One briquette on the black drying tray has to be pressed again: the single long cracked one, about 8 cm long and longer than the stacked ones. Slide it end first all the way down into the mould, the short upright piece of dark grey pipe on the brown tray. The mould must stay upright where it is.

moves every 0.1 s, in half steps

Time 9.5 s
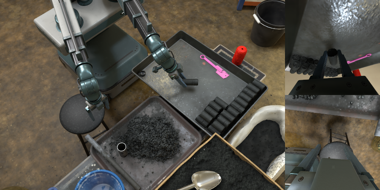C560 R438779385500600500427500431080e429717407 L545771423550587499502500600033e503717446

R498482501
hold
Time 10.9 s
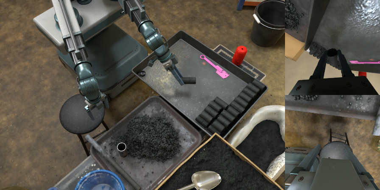C560 R438778384500600500427500431080e429716407 L540762417554574459510542590033e496716465

L464468464462510510500
L457470459461510512500
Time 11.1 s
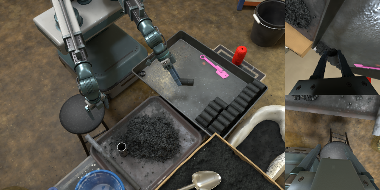C560 R438778384500600500427500431080e429716407 L536759413550569448512554583033e494716468

L453470454464510518500
L446472449468510520500
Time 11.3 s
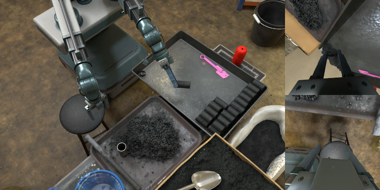C560 R438778384500600500427500431080e429716407 L531756408543565437511565575033e493716470

L444474445469512524500
L440474442472512525500
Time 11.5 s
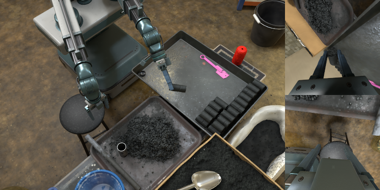C560 R438778384500600500427500431080e429716407 L525754402535561429507574567033e493716469

L437476440474512528500
L433476437477512531500
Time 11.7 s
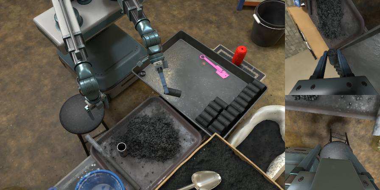C560 R438778384500600500427500431080e429716407 L518752395526558423502580560033e492716467

L433476437478512533500
L432476435481512534500
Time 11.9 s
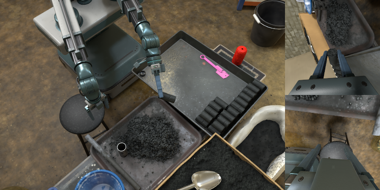C560 R438778384500600500427500431080e429716407 L511750388516554418495584554033e492716464

L430476434484514535500
L429476432486514536500
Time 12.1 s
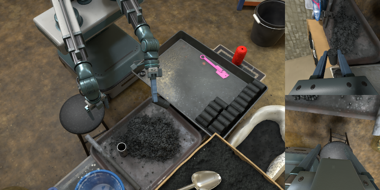C560 R438778384500600500427500431080e429716407 L504748381505551414486585550033e492716459

L427476433489514537500
L427476433492512538500
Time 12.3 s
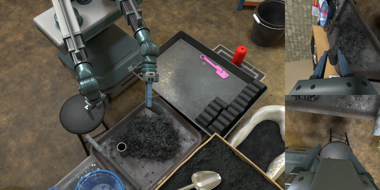C560 R438778384500600500427500431080e429716407 L497746374495548412477585548033e491716453

L424474432493512539500
L424474432494512538500
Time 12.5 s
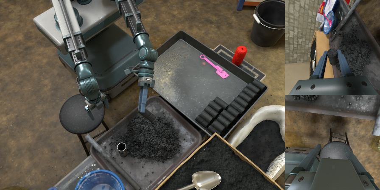C560 R438778384500600500427500431080e429716407 L489744366485544412467582547033e491716447

L427474433496512538500
L424476432501512538500
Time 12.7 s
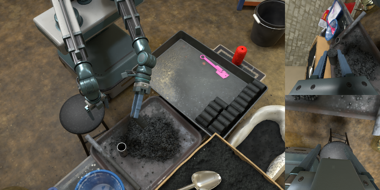C560 R438778384500600500427500431080e429716407 L482741359475541412458577548033e490716439

L424478432503512538500
L425482434507512537500
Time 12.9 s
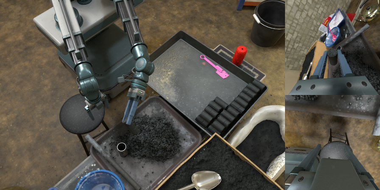C560 R438778384500600500427500431080e429716407 L474740351466538414450570551033e488716431

L425488439511510537500
L430494443514508533500
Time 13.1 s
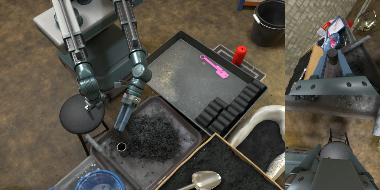C560 R438778384500600500427500431080e429716407 L466739345458537417443561556033e486716423

L446498458514506524500
L465500475512504516500
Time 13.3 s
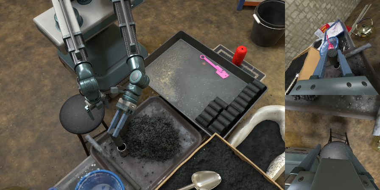C560 R438778384500600500427500431080e429716407 L461740340454538420440553560033e484716416

L484500490506502508500
hold
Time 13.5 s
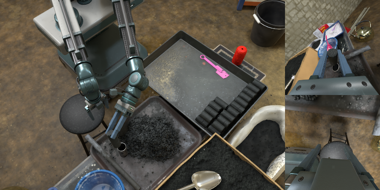C560 R438778384500600500427500431080e429716407 L460740339453538421439550561033e484716413

L499496503
hold
